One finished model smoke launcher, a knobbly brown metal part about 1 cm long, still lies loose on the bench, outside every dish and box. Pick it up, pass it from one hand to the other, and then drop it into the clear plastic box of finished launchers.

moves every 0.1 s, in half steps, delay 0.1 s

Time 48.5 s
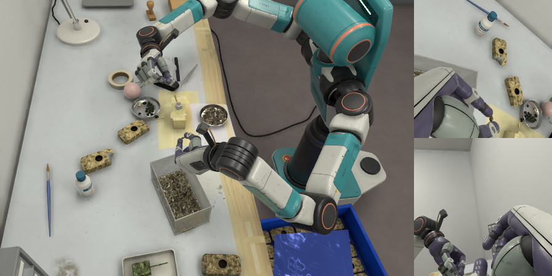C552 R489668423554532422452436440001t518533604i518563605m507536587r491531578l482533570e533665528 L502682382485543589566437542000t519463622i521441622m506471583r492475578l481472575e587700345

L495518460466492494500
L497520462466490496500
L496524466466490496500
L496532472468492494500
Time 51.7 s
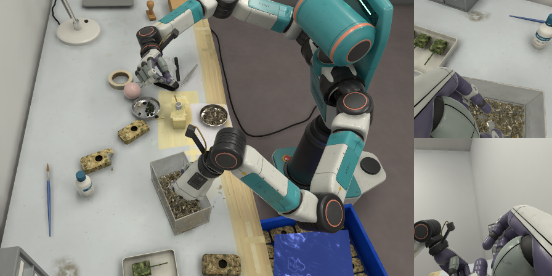C552 R489669423554532422452436440001t518533604i518563605m507536587r491531578l482533570e533665528 L500698367482581556553460575005t519474623i522436622m506471583r492475578l481472575e588697344

L503434492t500502500i500498500e484460503
L505424490t500502500i500498500e490442499
L507418486i500498500e494432500
L507424484e500436500
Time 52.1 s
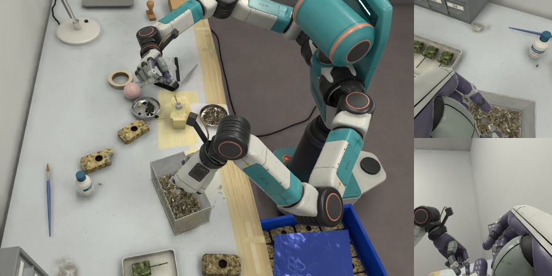C552 R489669423554532422452436440001t518533604i518563605m507536587r491531578l482533570e533665528 L501683365482581556553460575009t519476622i522433622m506471583r492475578l481472575e585685344

L505436484e500448502
L505454486i499500500e500464502
L505468492e500476502
L502482496e500488502
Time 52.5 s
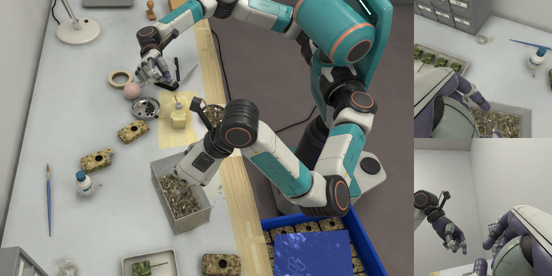C552 R489669423554532422452436440001t518533604i518563605m507536587r491531578l482533570e533665528 L502670362482581556553460575010t519477622i521432622m506471583r492475578l481472575e585676345

hold
L500498500
hold
L502498500
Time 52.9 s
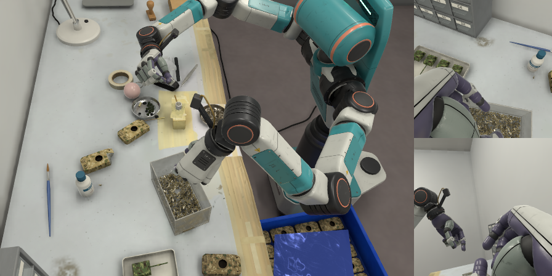C552 R489669423554532422452436440001t518533604i518563605m507536587r491531578l482533570e533665528 L502669361482581556553460575010t519477622i521432622m506471583r492475578l481472575e585676345

Lt500502500i500497500
Lt499511501i499486501m500498501r500499501
Lt498522501i497474499m500496502r500497501l502499500
Lt497525500i495471496m500494503r500497500l501498497
Lt497522499i496479496m500494503r500498497l501497496
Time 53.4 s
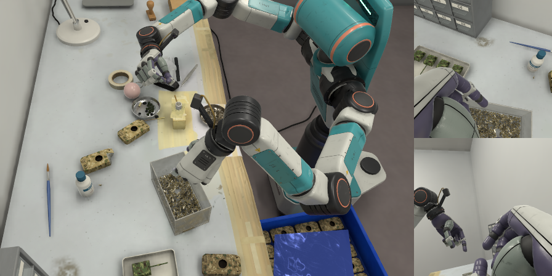C552 R489668423554532422452436440001t518533604i518563605m507536587r491531578l482533570e533665528 L502669361482581556553460575029t518488624i520418623m506470584r492474578l481472575e585676345

Lt498513498r499496500l501497498
Lr499497502
Lr499498502
L500498500t500500499i500501500l501499499
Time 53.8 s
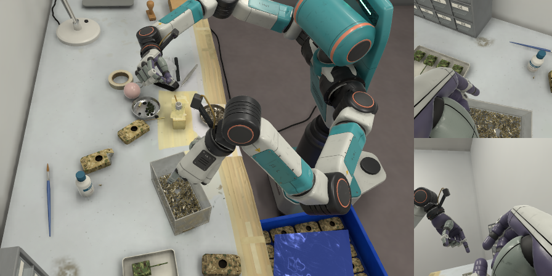C552 R489668423554532422452436440001t518533604i518563605m507536587r491531578l482533570e533665528 L502669361482581556553460575064t515509622i516397619m506464587r491469578l481468572e585676345

R503494516 L484502503496496502500t500496500i500504501
R507490537 L461508507492490501500t500493500i500507502
R508484557 L443520516488482501500t500490500i499508502
R509482565 L430530521484478503500t500490500i499509502
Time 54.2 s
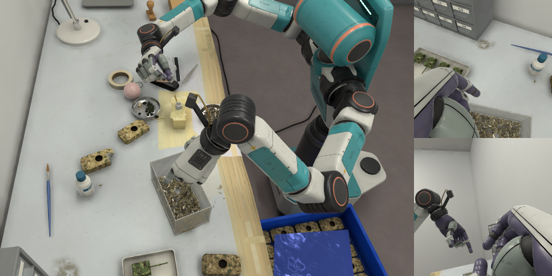C552 R490668427554532422452436441001t518533604i518563605m507536587r491531578l482533570e534664531 L498670362480582553550463578058t515506622i516401620m506464587r491469578l481468571e582675347

R510482561 L422542526482474505500t500490495i500510495
R508486551 L418552530480472505500t500489488i500511490
R506490534 L418562530480472505500t500491487i501510485e447510546
R505494520 L419566532480472505500t501491490i502510489e448510550
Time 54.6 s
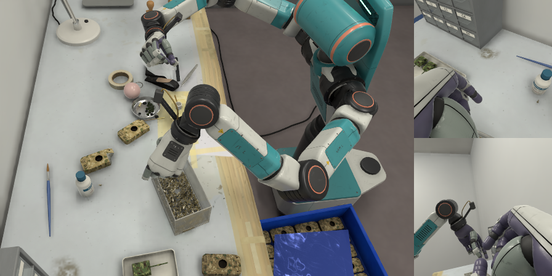C552 R491664439553532422451436441001t518533604i518563605m507536587r491531578l482533570e537662542 L481679366470588537535474590037t515491617i515414617m506464587r491469578l481468571e571677355

L424568531480470505500t501491494i502510494
R502498502 L426570531478470504500t501490496i501510498
L430576527478470504500t501490497i501509499
L432578525480472505500t501489498
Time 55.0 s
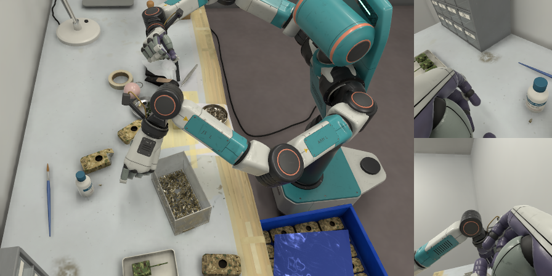C552 R492664442554532422451436441001t518533604i518563605m507536587r491531578l482533570e538662544 L461696372461591513513492599017t516478605i517428606m506464587r491469578l481468571e556680372

L440576520486480505500t501491499i501505499
L449568514t500496500
L462558505t500501499i501506498m501500499r500500498l501500499
L474548502t500506500i500501500m501500500r500500499l501500500
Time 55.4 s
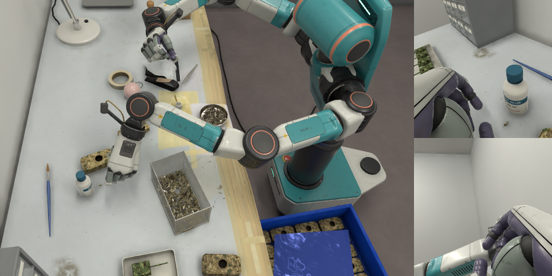C552 R492663442554532422452436440001t518533604i518563605m507536587r491531578l482533570e538662544 L448712376459591501501500600005t517469604i518434605m506464587r491469578l481468571e548685387

L484534501t500501500i500501500
L490522499t500497500r500500501
Lt501490496i502510495m500501497r500501498l501500498
L498502500t501500500i499500500m499500500r500499500l501500500
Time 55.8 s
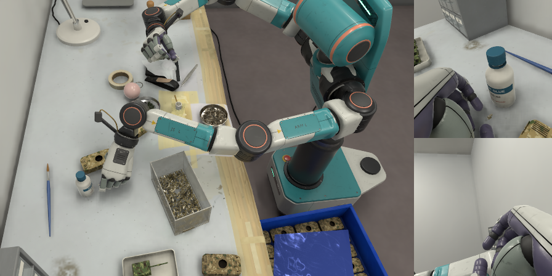C552 R492664442554532422452436440001t518533604i518563605m507536587r491531578l482533570e538662544 L445719376458591501501500600004t517469604i518436604m507464587r491469578l481468571e547687391

L500498500t500500501i499498501r500499500
Lr500500501
hold
hold
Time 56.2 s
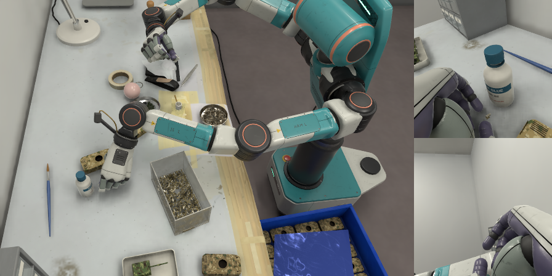C552 R492664442554532422452436440001t518533604i518563605m507536587r491531578l482533570e538662544 L445719376458591501501500600002t518468604i518437604m506464587r491469578l482468571e547687391

L496504496500498498500
L493512491500496498500
L492514493500496500500
L496512494500496500500
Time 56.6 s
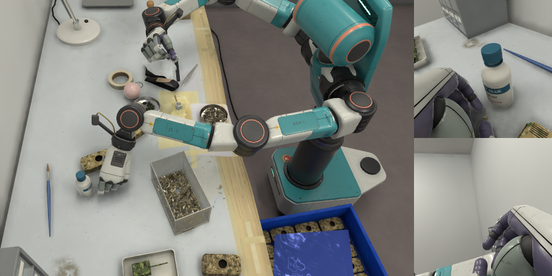C552 R492664442554532422452436440001t518533604i518563605m507536587r491531578l482533570e538662544 L444721375459591500500500600002t518468604i518437604m506464587r491469578l482468571e546686394

L498510494
L498506498
L500504500
hold
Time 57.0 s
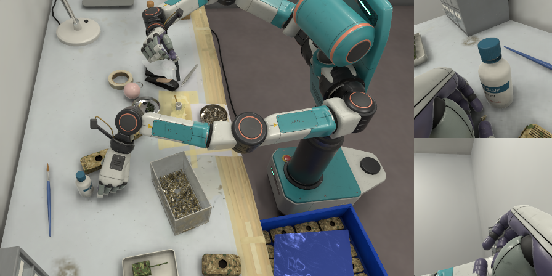C552 R492663442554532422452436440001t518533604i518563605m507536587r491531578l482533570e538662544 L443723374459591500498500600002t518467604i518437604m506464587r491469578l482468571e545686397

hold
Lt500499500i500501500
Lt500495500i501504500
L500500498
Li501504499
Li500505499
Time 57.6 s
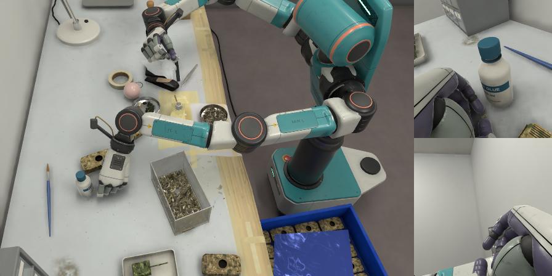C552 R492663442554532422452436440001t518533604i518563605m507536587r491531578l482533570e538662544 L443723374459591500498500600000t518463604i519440604m506464587r491469578l482468571e545686397

L500500500t499499500
Lt499498500i500504499
Lt500497500i501504499
hold
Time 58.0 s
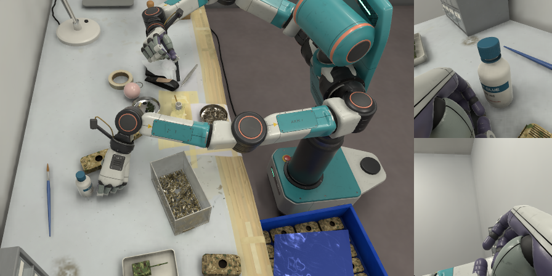C552 R492664442554532422452436440001t518533604i518563605m507536587r491531578l482533570e538662544 L443723374459591500498500600000t518461603i519445603m506464587r491469578l482468571e545686397

Lt500497501
Lt500501500
Lt500499498i500503497m501501497r500501497l501500498
Li500503498m501502496r500501496l502501496
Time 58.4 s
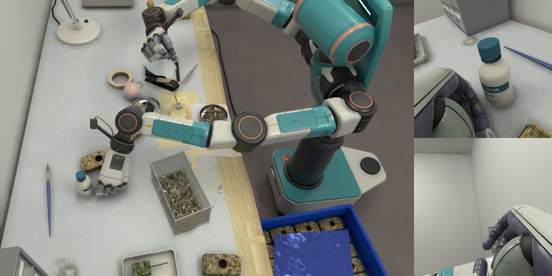C552 R492663442554532422452436440001t518533604i518563605m507536587r491531578l482533570e538662544 L443723374459591500498500600000t518460604i520447603m506464587r491469578l482468571e545686397

Lt500497499m500502496r500501496
L504498502500500498500t500497499m500502496r500501496l502501496
L508498503500500494500t500498499m500502496r500501496
L516498503499500492500m500501496r500501496l501500498
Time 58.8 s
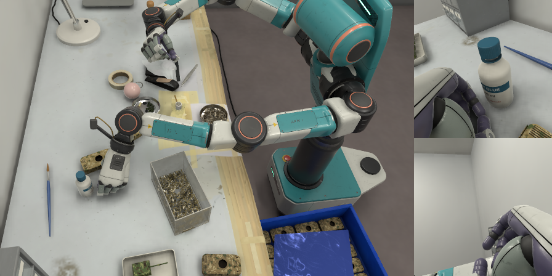C552 R492664442554532422452436440001t518533604i518563605m507536587r491531578l482533570e538662544 L443723374460592500498500600000t518461604i520447602m507466581r492470574l483470565e545686398

L522498504499500488500
L528500504501500484500r500500497l500499499
L531498508501500480500
L532498506499500480500
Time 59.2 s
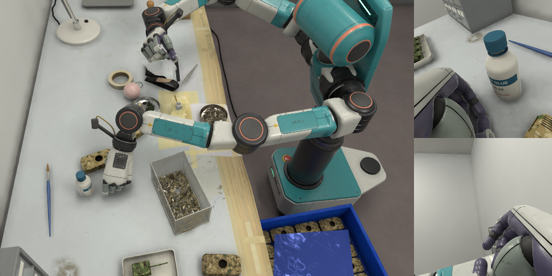C552 R492663442554532422452436440001t518533604i518563605m507536587r491531578l482533570e538662544 L449723375470595500498500600000t518461603i520447602m507467578r492471571l483469563e545686395

L528498504499500482500
L522498502501500486500
L516498503501500490500
L510500503
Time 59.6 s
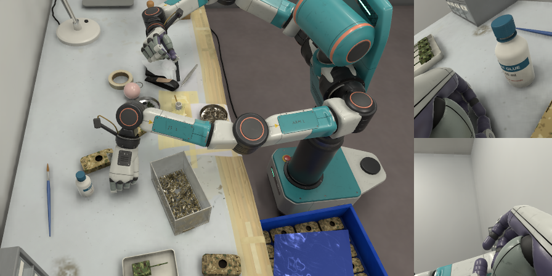C552 R492663442554532422452436440001t518533604i518563605m507536587r491531578l482533570e538662544 L454723376482598500498500600000t518461604i520447602m507467578r492471570l482469563e545685395

hold
hold
hold
L500494500
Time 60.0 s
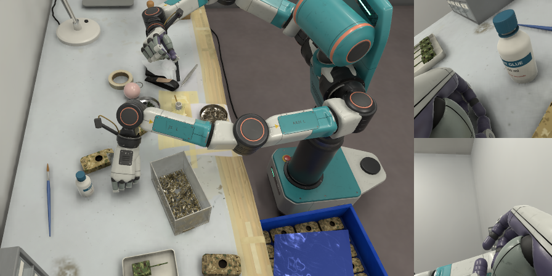C552 R492663442554532422452436440001t518533604i518563605m507536587r491531578l482533570e538662544 L455723376483599500498500600000t518461604i520448602m507467578r492471570l482469563e546685395

L500490498
L500484500
L502480500
L502476500e500480502
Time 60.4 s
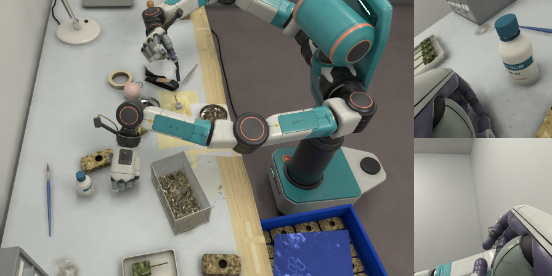C552 R492664442554532422452436440001t518533604i518563605m507536587r491531578l482533570e538662544 L455721376483599500498500600000t518461604i520448602m507467578r492471570l482469563e545684395

L500474500e500478504
L500476500e500484504
L500484500e500492504
L502490500
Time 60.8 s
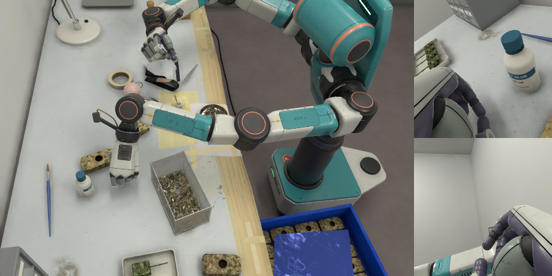C552 R492664442554532422451436440001t518533604i518563605m507536587r491531578l482533570e538662544 L455716376483599500498500600000t518461604i520448602m507467578r492471570l482469563e545680396

hold
R500500500
hold
L502496500
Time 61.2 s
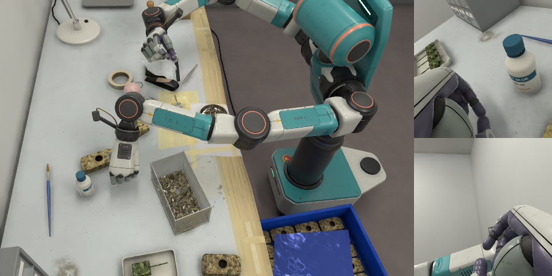C552 R492664442554532422452436440001t518533604i518563605m507536587r491531578l482533570e538662544 L455715376483599500498500600000t518461604i520448602m507467578r492471570l482469563e545680396

L502482500
L504462498
L514442495t499497498l501500501
L529430488500498500500
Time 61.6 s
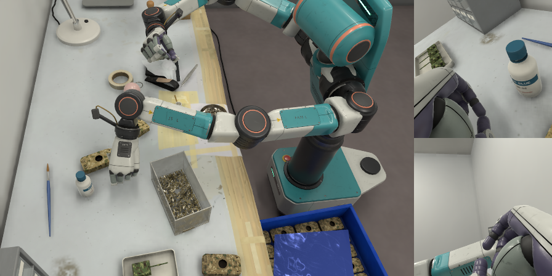C552 R492664442554532422452436440001t518533604i518563605m507536587r491531578l482533570e538662544 L456710376483598500498500600000t518461604i520448602m507467578r492471570l482469563e546677395

L548430477500490496500
L562434474502482494500
L562450474503480492500
L556466476501482492500e521472463
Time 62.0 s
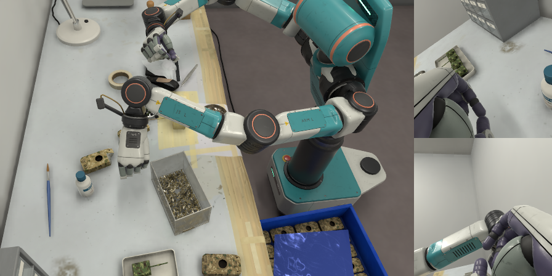C552 R492664442554532422452436440001t518533604i518563605m507536587r491531578l482533570e538662544 L465697372485599499491500600000t517461603i520447602m507467578r492471570l483469563e549673387

L552476480500484494500e527450458
L562478474503480492500e541428455
L575482467503476490500e551422454
Re500498500 L579486464503476492500e553432454
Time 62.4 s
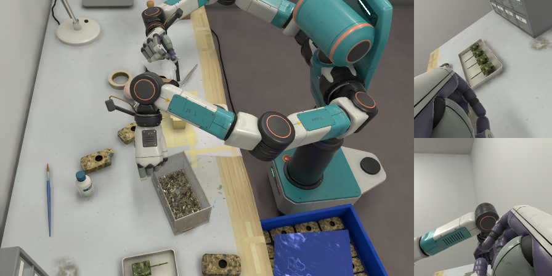C552 R491663442554532422452436440001t518533604i518563605m507536587r491531578l482533570e538662544 L480691366490600498475500597000t517461603i520447602m507467578r492471570l483469563e559659375

L575496467505478492500e549450459
L560502474505482492500e538466471
L541502481502488494500e523476484
L525502490500494496500e515486491
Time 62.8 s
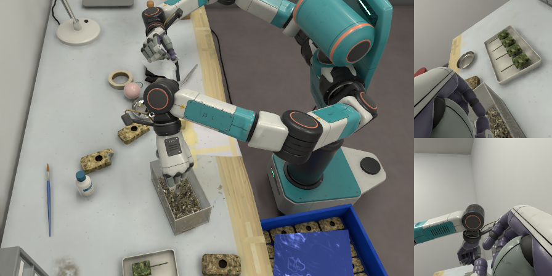C552 R492663442554532422452436440001t518533604i518563605m507536587r491531578l482533570e538661544 L494690360495600498461500592000t517461603i520447602m507467578r492471570l483469563e567651368

L510500497
hold
hold
hold
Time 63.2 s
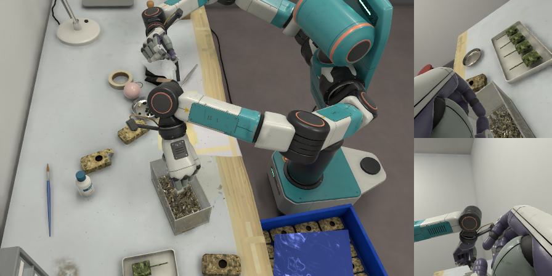C552 R492664442554532422452436440001t518533604i518563605m507536587r491531578l482533570e538661544 L496690359497600498460500592000t517461603i520447602m507467578r492471570l483469563e568650367

L500516500t501497498i500501499e502498500
L500532500e502500498
L502546500e501510492
L502558500e499518490
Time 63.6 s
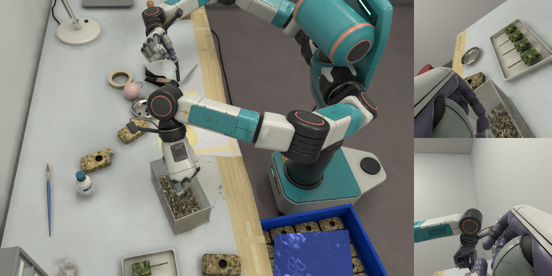C552 R492663442554532422452436440001t518533604i518563605m507536587r491531578l482533570e538661544 L496695359497600498460500592000t517461603i520447602m507467578r492471570l483469563e568651367

L500572500
L500574500
L502562500
L502546500
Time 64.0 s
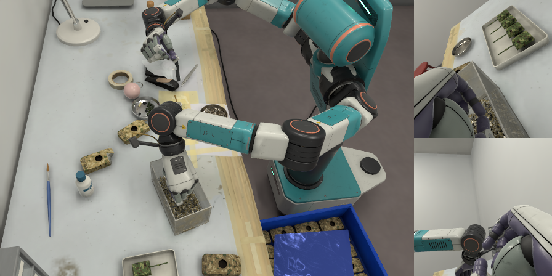C552 R491664442554532422452436440001t518533604i518563605m507536587r491531578l482533570e538661544 L496710359497600498460500592000t517461603i520447602m507467578r492471570l483469563e567657364

L502532500
L502522500
L500510500
hold
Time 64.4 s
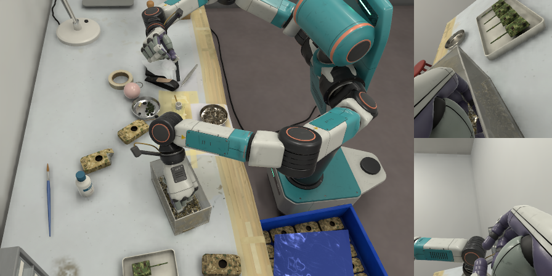C552 R492663442554532422452436440001t518533604i518563605m507536587r491531578l482533570e538661544 L496717359497600498460500592000t517461603i520447602m507467578r492471570l483469563e567660364

hold
hold
Lt500498499i500501500
Lt500501500i500501500r500501500l501500500
Li500499500r500501500l501500500
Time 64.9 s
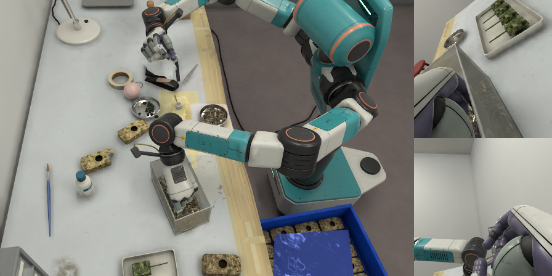C552 R492664442554532422452436440001t518533604i518563605m507536587r491531578l482533570e538661544 L496717359497600498460500592000t517461603i520447602m507467578r492471570l483469563e567660364

Lt500501500r500500499l500500501
Lt500503500i499495501m500499503r500499502l500500502
Lt500506500i499492502r499498504l500499505
Lt500507501i498491502m500499503r499498505l500499506
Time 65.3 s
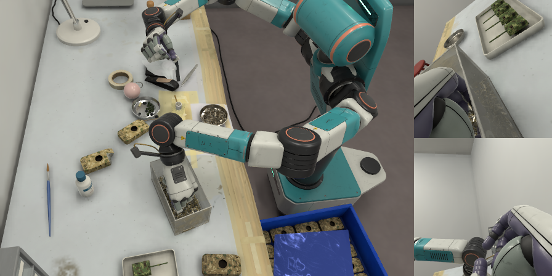C552 R492664442554532422452436440001t518533604i518563605m507536587r491531578l482533570e538661544 L496717359497600498460500592000t517463603i519444603m507466580r492471572l483469564e567660364

Lt500504501i499494501m500499503l500499505
Lm500499503r500499502
Lm500499503r500500501l500499502
Lt500499500m500499503r500500501l500499502
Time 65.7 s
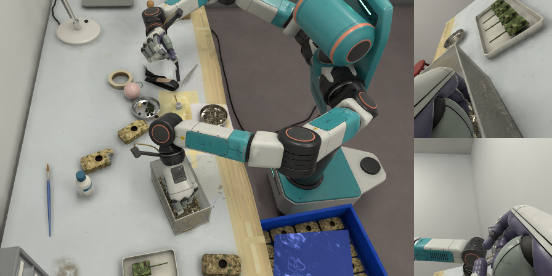C552 R492664442554532422452436440001t518533604i518563605m507536587r491531578l482533570e538661544 L496717359497600498460500592003t517469604i518437604m507465584r491469577l482468569e567660364

Lm500499503
hold
hold
hold
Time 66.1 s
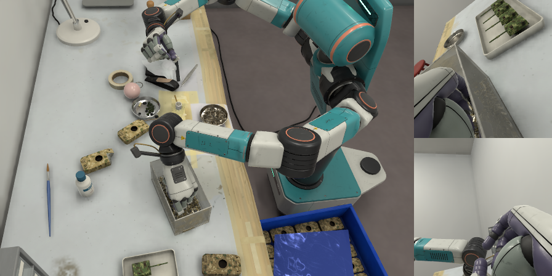C552 R492664442554532422452436440001t518533604i518563605m507536587r491531578l482533570e538661544 L496717359497600498460500592002t517468604i518436604m507464587r491469578l482468570e567660364

hold
hold
hold
hold
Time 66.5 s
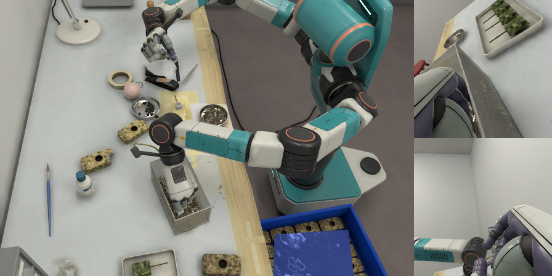C552 R492664442554532422452436440001t518533604i518563605m507536587r491531578l482533570e538661544 L496717359497600498460500592002t517468604i518436604m507464587r491469578l482468570e567660364

hold
hold
hold
L502476500
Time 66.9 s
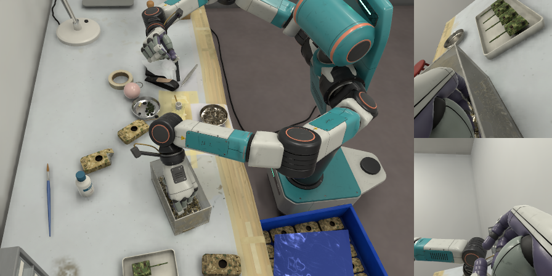C552 R492664442554532422452436440001t518533604i518563605m507536587r491531578l482533570e538661544 L496717359497600498460500592002t517468604i518436604m507464587r491469578l482468570e567660364

L502452500e504476506
L500428500e505468510
L500416500e505464514
L500420500e505466514
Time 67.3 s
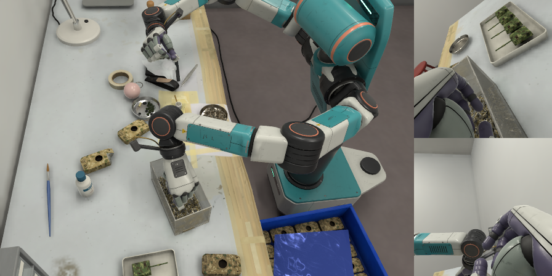C552 R492663442554532422452436440001t518533604i518563605m507536587r491531578l482533570e538662544 L496706359497600498460500592002t517468604i518436604m507464587r491469578l482468570e568654366

L502424500
L502442500
L500464500
L500482500
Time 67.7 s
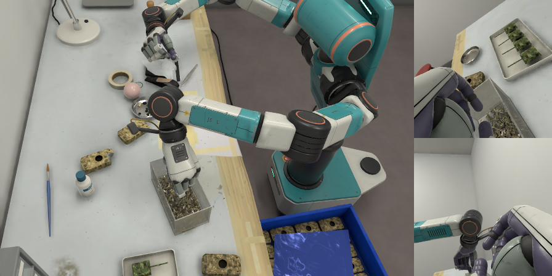C552 R492663442554532422452436440001t518533604i518563605m507536587r491531578l482533570e538661544 L496692359497600499460500592002t517468604i518436604m507464587r491469578l482468570e568649368

hold
hold
hold
hold
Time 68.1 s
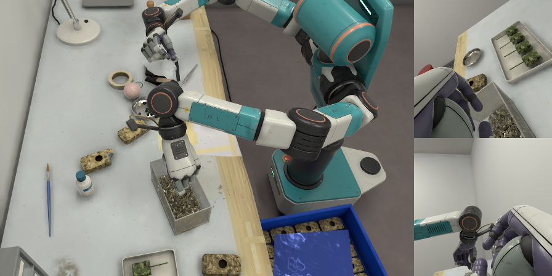C552 R492664442554532422452436440001t518533604i518563605m507536587r491531578l482533570e538661544 L496690359497600498460500592002t517468604i518436604m507464587r491469578l482468570e568648368

hold
hold
hold
hold
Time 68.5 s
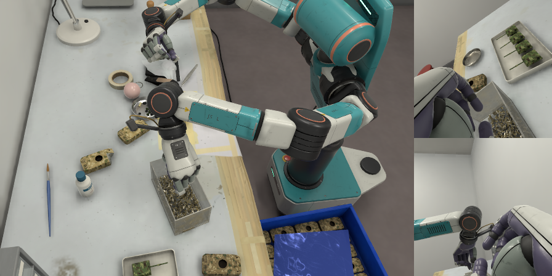C552 R492664442554532422452436440001t518533604i518563605m507536587r491531578l482533570e538661544 L496690359497600498460500592002t517468604i518436604m507464587r491469578l482468570e568648368

hold
hold
hold
hold
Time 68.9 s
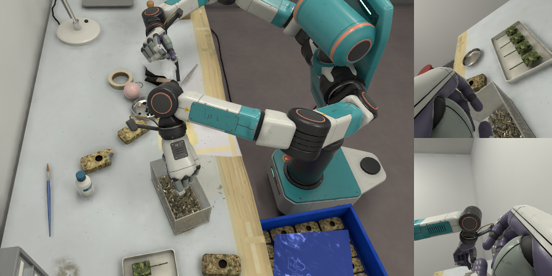C552 R492664442554532422452436440001t518533604i518563605m507536587r491531578l482533570e538661544 L496690359497600498460500592002t517468604i518436604m507464587r491469578l482468570e568649368

hold
hold
hold
hold
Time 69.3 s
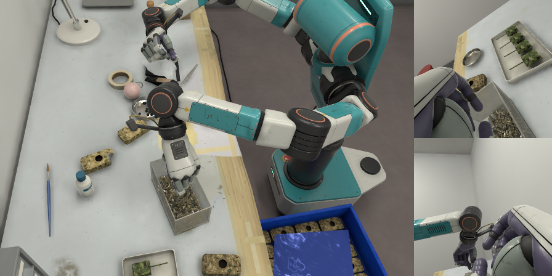C552 R492664442554532422452436440001t518533604i518563605m507536587r491531578l482533570e538661544 L496690359497600498460500592002t517468604i518436604m507464587r491469578l482468570e568648368

hold
hold
hold
hold
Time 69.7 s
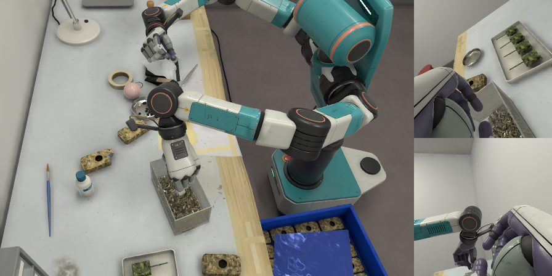C552 R492664442554532422452436440001t518533604i518563605m507536587r491531578l482533570e538661544 L496690359497600498460500592002t517468604i518436604m507464587r491469578l482468570e568648368

hold
hold
hold
hold
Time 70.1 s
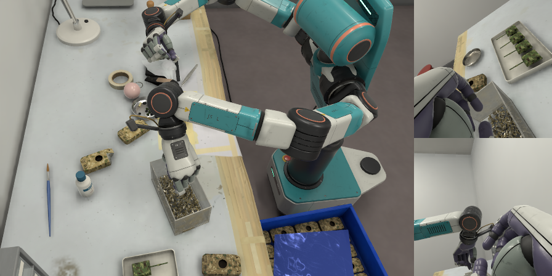C552 R492664442554532422452436440001t518533604i518563605m507536587r491531578l482533570e538661544 L496690359497600498460500592002t517468604i518436604m507464587r491469578l482468570e568648368

hold
L506472502500504506500t500502500i500498501
L510446503497508512500t500506500i499495501
L514432501495512514500t500507501i499494500
